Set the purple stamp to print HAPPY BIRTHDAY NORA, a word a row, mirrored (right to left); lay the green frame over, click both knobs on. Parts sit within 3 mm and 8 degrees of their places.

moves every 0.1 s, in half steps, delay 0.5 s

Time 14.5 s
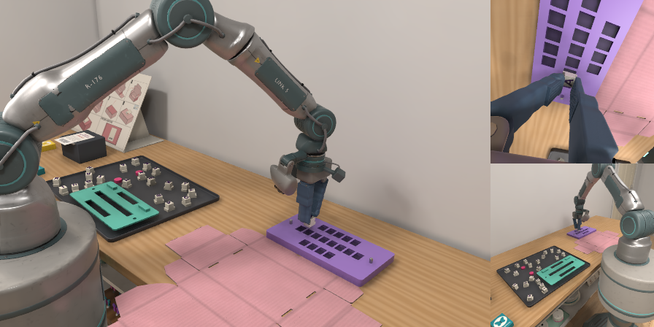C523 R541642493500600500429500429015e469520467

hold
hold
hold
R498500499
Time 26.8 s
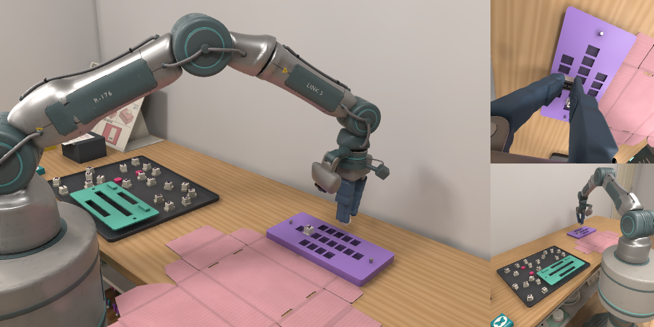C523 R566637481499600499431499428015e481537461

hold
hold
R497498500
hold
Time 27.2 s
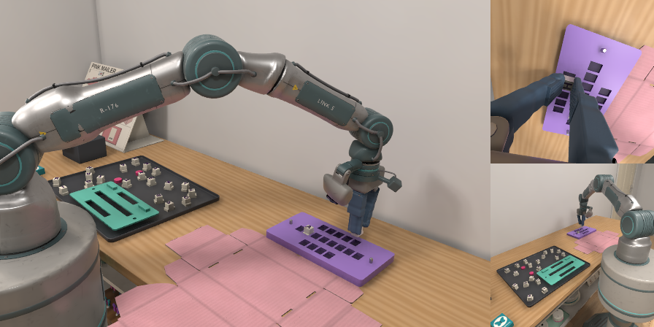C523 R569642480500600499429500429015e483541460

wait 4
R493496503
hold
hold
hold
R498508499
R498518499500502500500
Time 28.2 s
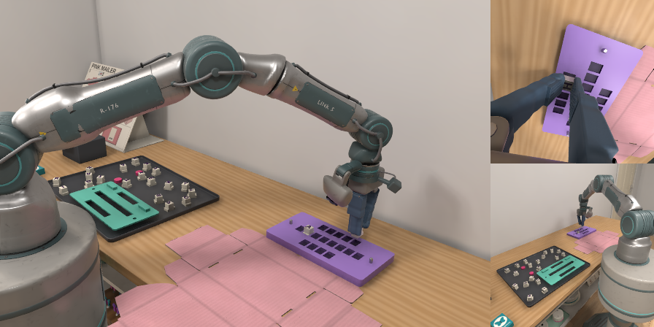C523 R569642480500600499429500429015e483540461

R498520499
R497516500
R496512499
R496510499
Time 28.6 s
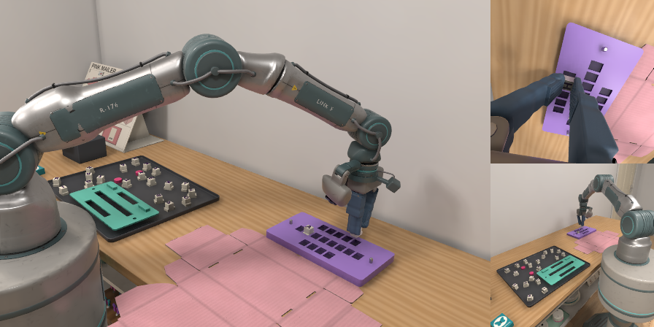C523 R569642481500600499429500429015e483541461

R497508500
R497506500
R497502500
hold
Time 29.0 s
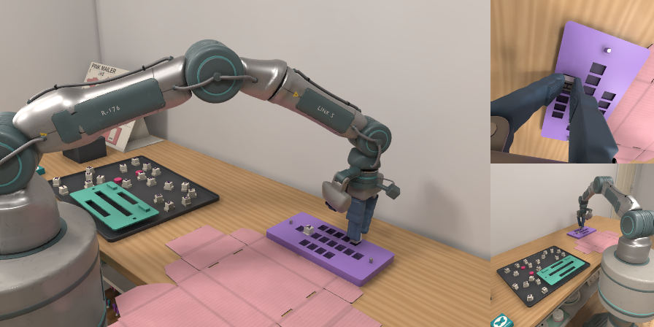C523 R569647480500600499429500430015e484543461

hold
R497498500500500500510
R497498500500500500507
hold
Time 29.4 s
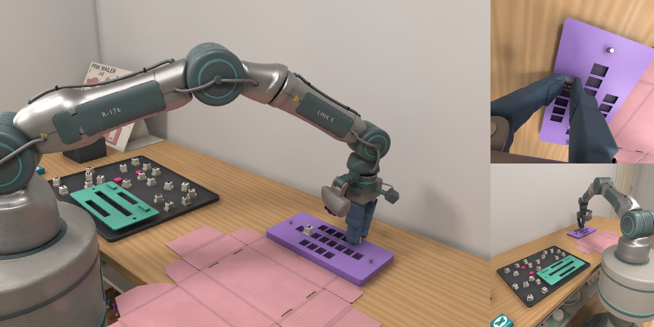C523 R569649480500600499429500430015e484544461

hold
hold
hold
hold
hold
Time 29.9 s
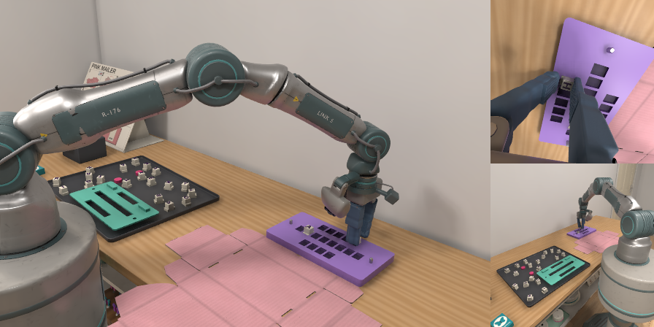C523 R569649480500600499429499430023e484544461

R497494500
R496490499
R496480499
R493468500500500500504
R474456509500508500500
R451450522500518500500
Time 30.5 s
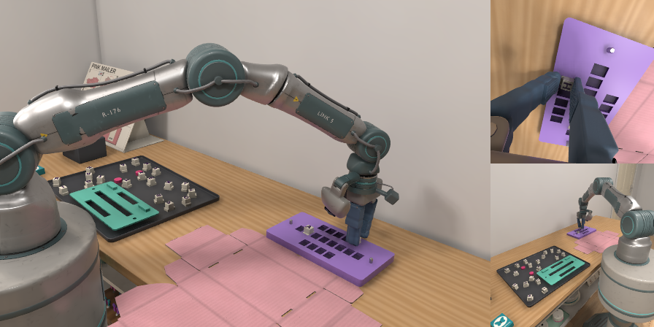C523 R569649480500600499429500430022e484544461

R420456537498528499500
R395472546500536500500
R383484552499544502500
R383490552499548502500
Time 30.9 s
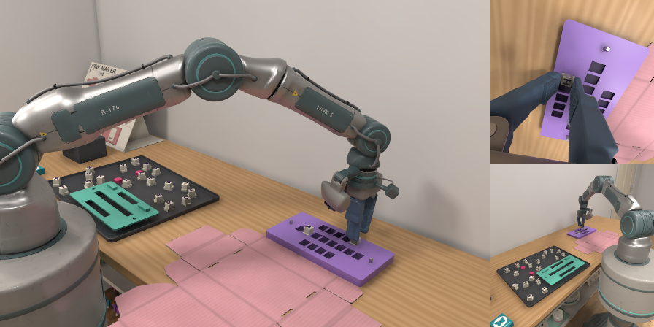C523 R567643481500600499427500431024e482539461

R383496552499550502500
R384496550500554503500
R386496552500558503500
R387498550499560502500
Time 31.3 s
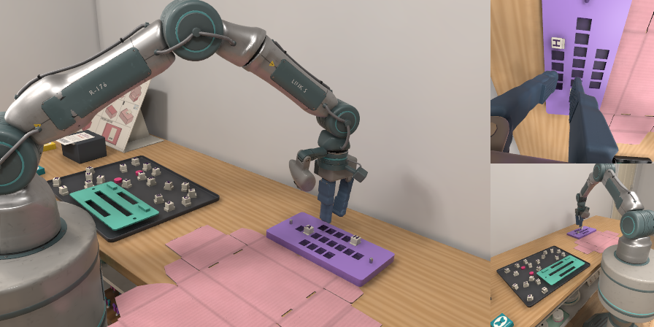C523 R547637490501600499412500453026e470520465

R387498550499560502500
R389498549502562501500
R392498549502564501500
R393498547500564503500
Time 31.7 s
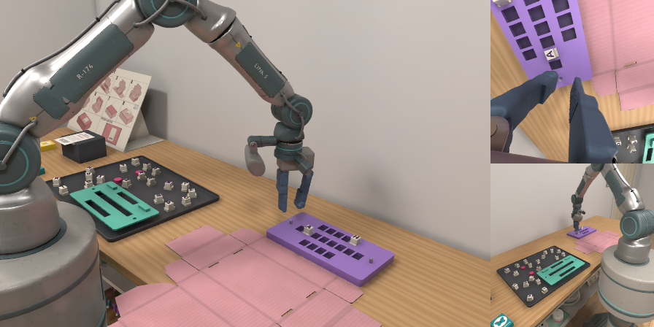C523 R522637501500600499400500491026e458508471

R393496547499564502500
R393498547500564500500
R393498547500564500500
R395498546502566501500
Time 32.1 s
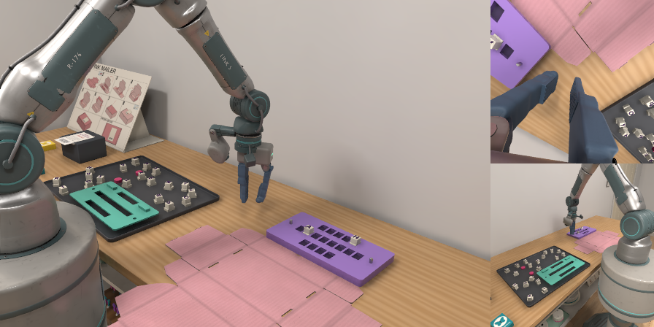C523 R499637512500600500407500537026e446501476

R396496547502566501500
R396498547502564501500
R395498548502564501500
R393498547499564502500
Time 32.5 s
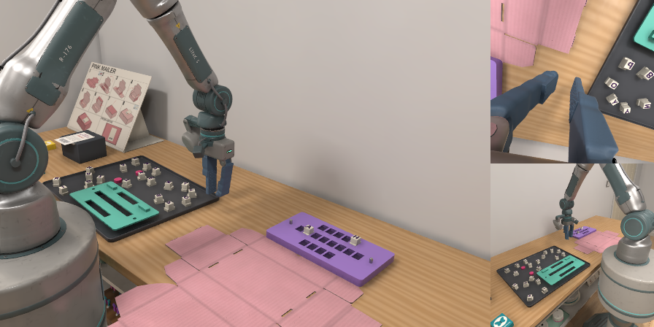C523 R476637522500600499434501575026e434496482

R392498549499564502500
R391498548502562501500
R391498548502560501500
R389496549502558501500
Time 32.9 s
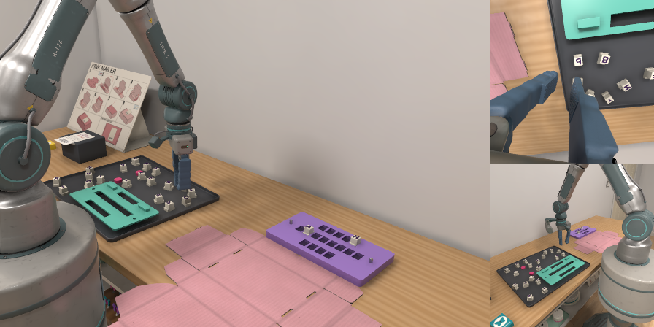C523 R453637533501600500477500597026e422494487

R388498551502556501500
R387498550500554500500
R387502553499550502500
R387506553500546503500
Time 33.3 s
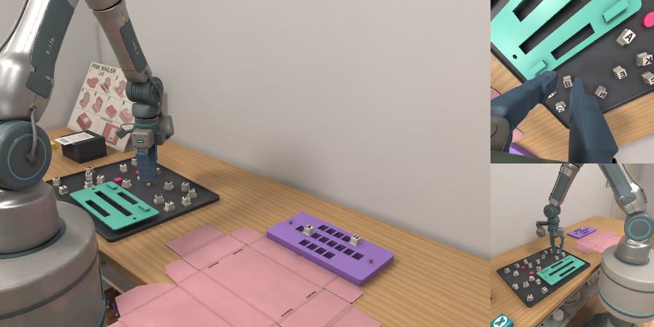C523 R429637543501600500523500597026e410494493

R398514548502538501500
R411522540502532501500
R438528530502522501500
R463530518502514501500
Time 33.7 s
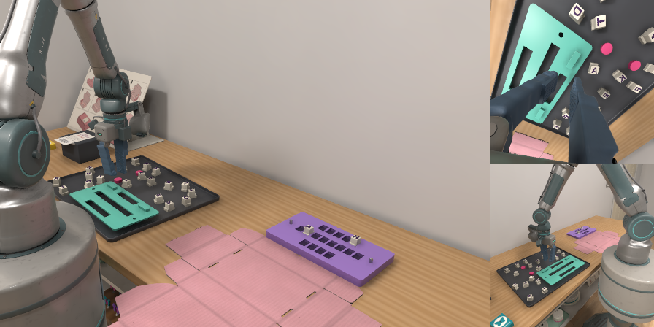C523 R405637554501600499559500581026e398496499

R485522507
R496512502
R500504500
hold
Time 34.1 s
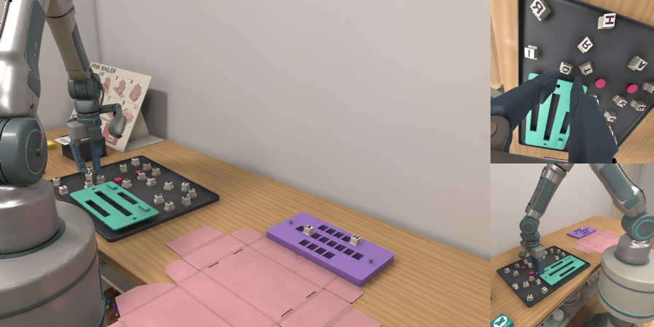C523 R386642563501600500577500564026e388501506

R500498497
R500498497
hold
hold
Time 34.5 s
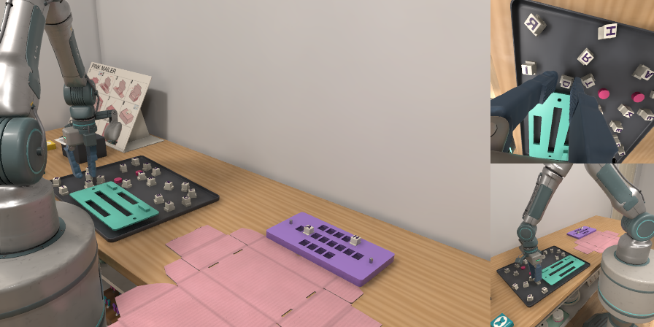C523 R384646564500600500579500562026e387504508

hold
hold
R502498497
hold
R502498497
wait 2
R500506497500502500500
R498516499500504500500
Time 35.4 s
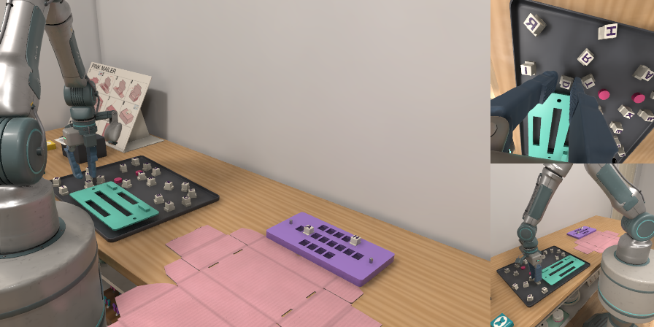C523 R384646564500600500578500562026e387504509

R498518499
R500514497
R500510497
R500506497
hold
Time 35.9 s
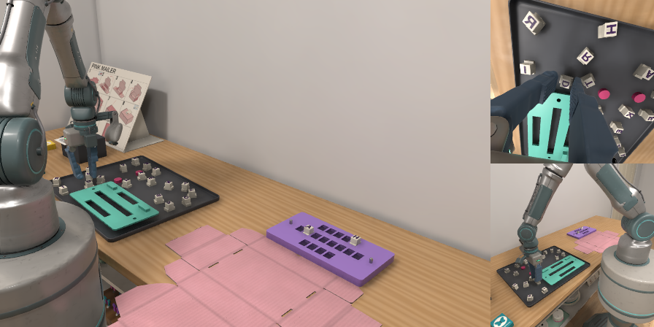C523 R384647564500600500579500561026e387505510

R500500497
R500500497500500500474
hold
hold
